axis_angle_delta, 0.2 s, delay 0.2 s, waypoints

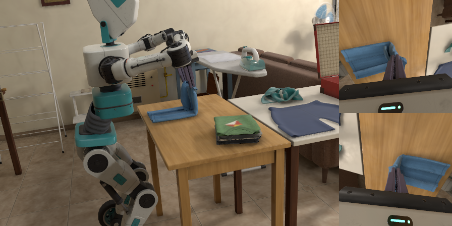R 449 -81 170, 22 12 -97, -98 1 -22, 4. L 450 56 170, 22 -13 -97, 98 0 22, 3. Base. Camera -39 -1706 582, 20 93 -31, 97 -24 -9

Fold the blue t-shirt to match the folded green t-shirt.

right position: -2.9 0.0 0.3; rotation: 0.15 0.99 0.03 2.0; gripper: 0.1
left position: -2.9 0.0 0.3; rotation: 0.07 1.00 -0.06 2.2; gripper: 0.2
base: 0.0 0.0 0.0
